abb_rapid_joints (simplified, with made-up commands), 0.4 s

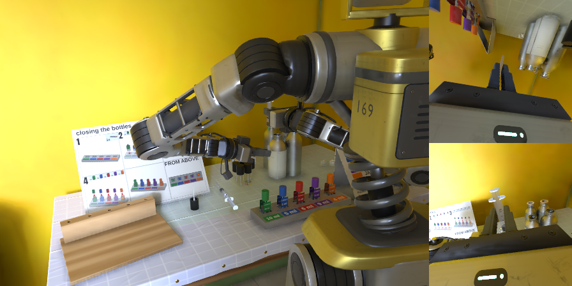R joints 23 3 -64 108 -50 -61 61, 465 88 1054, 97 25 -2, 25 -97 0, 15. L joints 40 50 -69 87 -29 37 -103, 467 101 913, 25 -93 -26, 97 26 0, 6. Torso joints 473. Base. Camera -532 367 1293, 94 -9 -31, -11 -99 -4
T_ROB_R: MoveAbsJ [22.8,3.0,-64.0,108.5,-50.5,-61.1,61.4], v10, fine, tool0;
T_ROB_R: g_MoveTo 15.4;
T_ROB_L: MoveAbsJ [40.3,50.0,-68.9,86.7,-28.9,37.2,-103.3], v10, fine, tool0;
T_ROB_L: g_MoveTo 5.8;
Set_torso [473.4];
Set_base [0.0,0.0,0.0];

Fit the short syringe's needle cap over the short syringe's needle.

T_ROB_R: g_MoveTo 0.0;
T_ROB_L: MoveAbsJ [41.6,50.8,-69.3,88.0,-29.4,36.8,-101.4], v30, fine, tool0;
T_ROB_L: g_MoveTo 0.0;
Set_base [-0.2,0.0,0.0];
